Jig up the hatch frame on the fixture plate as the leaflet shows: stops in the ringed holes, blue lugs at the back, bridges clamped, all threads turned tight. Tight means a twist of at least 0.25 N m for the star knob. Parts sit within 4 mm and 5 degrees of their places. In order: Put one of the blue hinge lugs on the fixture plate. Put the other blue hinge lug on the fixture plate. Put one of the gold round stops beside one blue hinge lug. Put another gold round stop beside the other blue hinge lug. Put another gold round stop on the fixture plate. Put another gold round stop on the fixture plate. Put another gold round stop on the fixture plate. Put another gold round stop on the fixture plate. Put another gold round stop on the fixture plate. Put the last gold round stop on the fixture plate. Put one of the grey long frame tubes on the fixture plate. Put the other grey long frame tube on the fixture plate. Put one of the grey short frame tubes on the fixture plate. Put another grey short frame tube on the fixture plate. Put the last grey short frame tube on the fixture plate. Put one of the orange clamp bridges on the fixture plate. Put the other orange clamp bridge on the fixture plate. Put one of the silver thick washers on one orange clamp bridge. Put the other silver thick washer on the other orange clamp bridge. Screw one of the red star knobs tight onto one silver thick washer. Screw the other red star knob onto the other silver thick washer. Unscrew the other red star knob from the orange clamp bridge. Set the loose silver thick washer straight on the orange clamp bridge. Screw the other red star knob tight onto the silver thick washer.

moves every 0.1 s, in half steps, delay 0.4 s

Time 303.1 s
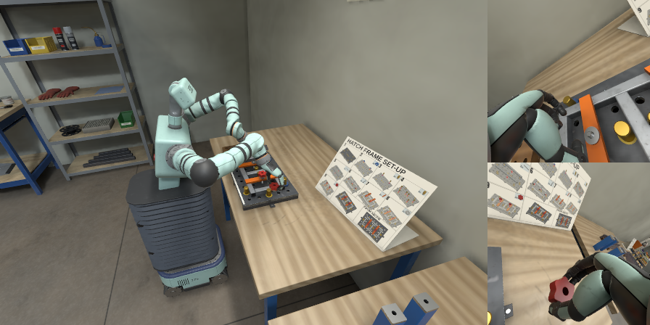C533 R519661454499600500578501437035t513514605i518561605m504561605e458609409 L498667537505600492421499438028t513489591i513432592m505464562e460603598

R472492605500478500500t502519496i500489497m500494498 L479462617504500502500e436504598
R470494606500478500500t502520495i499487497 L474460616504500502500e425506595
R470496606500476500500t501521495m501493498 L465460614504502502500
R470498606500476500500 L456462610
R472504605502478499500 L446464604504500502500
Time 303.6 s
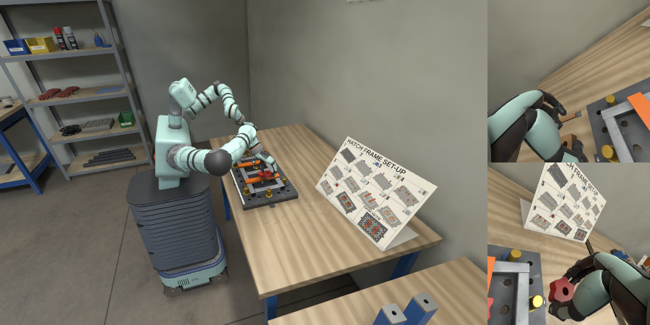C533 R513660479500600499588499452035t514514605i518561605m503561605e472604422 L495655566503600493420498440029t513489591i513432592m505464562e445600626

R471512604503478501500 L436464598504500502500
R472524601501476502500 L426464592504502502500
R475532597502476499500 L421462588504502502500
R478536584502480499500 L418464587
R482536565502484499500 L417464584504500502500
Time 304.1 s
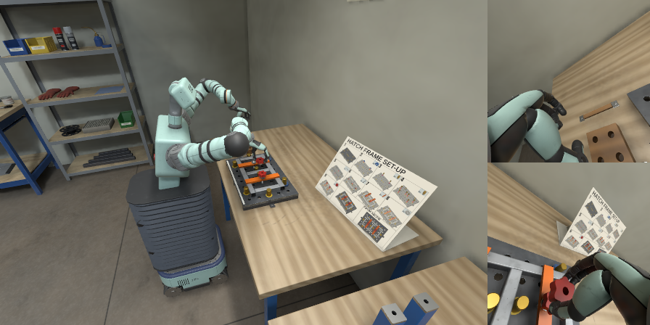C533 R506661509501600498596499472034t513514604i518561605m503561605e486601445 L483645596502600495420499441029t513489591i513432592m505464562e417602647

R489528541502490499500 L416464582505502504500
R495518516 L416464579
R499508503t501518496i500488497m500494498 L425474570
Rt500514497i500491498m500495499 L439486555504500502500
L462496535
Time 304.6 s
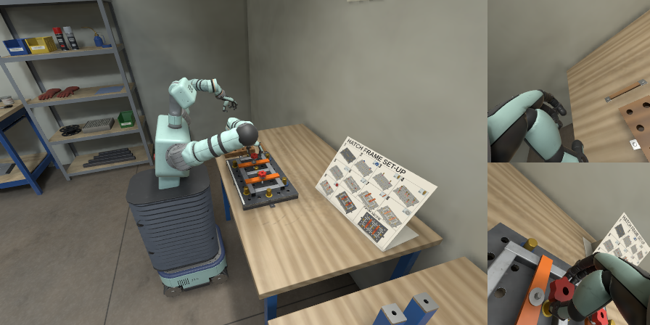C533 R500671532501600498600499490034t513514604i518561605m503561605e492606466 L461636620502600497419500442029t513489591i513432592m505464562e380608654

L484502516
L493502504501500502500
L497500499
hold
hold
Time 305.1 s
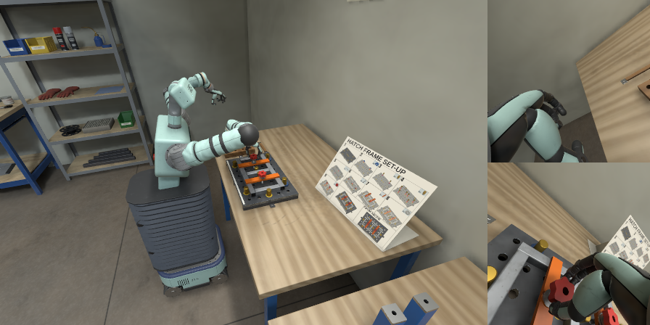C533 R499672533501600499600499491035t513514604i519561605m503562605e493607466 L446632635500600499418500443029t513489591i513432592m505464562e361614650

hold
hold
L500496496
R500496496 L501496493
Rt502515498i499491498 L499496494
hold
